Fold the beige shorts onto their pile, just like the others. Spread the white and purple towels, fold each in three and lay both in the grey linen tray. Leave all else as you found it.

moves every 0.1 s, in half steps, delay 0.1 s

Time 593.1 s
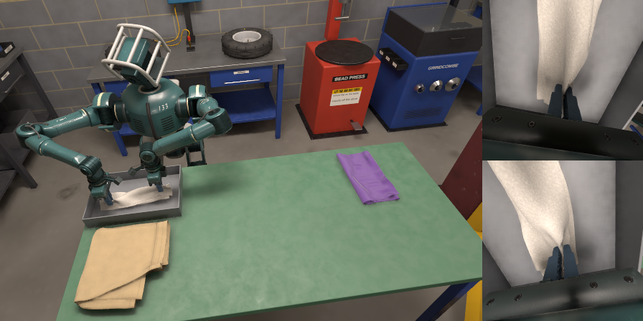C543 R344745457499600500512500401006e278676489 L397743471500600500487500599005e467665484

R499504506 L501504507
R499504506 L499504506
R500502504 L500502504
hold
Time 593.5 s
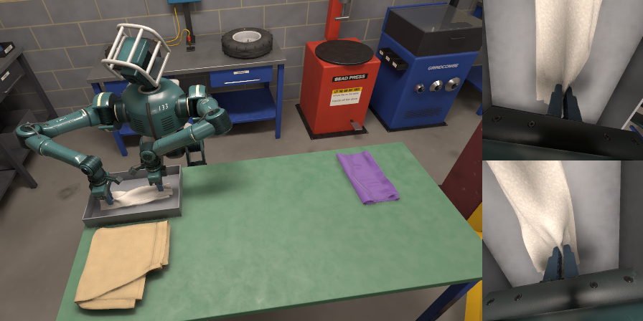C543 R344746458499600500512500401006e278676489 L397744472500600500487500599005e467665484

hold
hold
R499502502504500500500 L500500500505502498508
R499502502509500500500 L501502498509502500510
R500502500512500500500 L499504497512500502503
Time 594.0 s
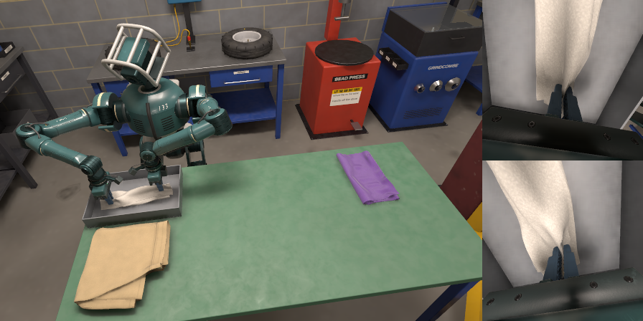C543 R344746459499600501512501401006e278676489 L397744473500600501488499599006e467665484

R502502501513500501503 L501502498515500502500
R501502503515500502500 L501502498517500502497
R499502502517500502500 L499504497517500502510
R499502502517500502500 L499504497517500502500
